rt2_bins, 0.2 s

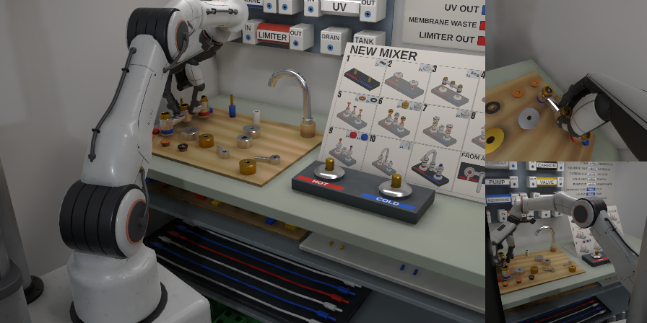R 557 457 66, -1 0 -100, -48 88 0, 22, tips 22 45 176, 34 88 178, 8 89 178, -14 58 81, -31 59 73. Base. Camera -274 -738 587, 59 68 -43, 74 -67 -4

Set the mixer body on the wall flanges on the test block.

0 127 122 152 127 129 116 242 128 128 128 128 128 128 128 128 128 127 129 128 128 129 128 128 128 128
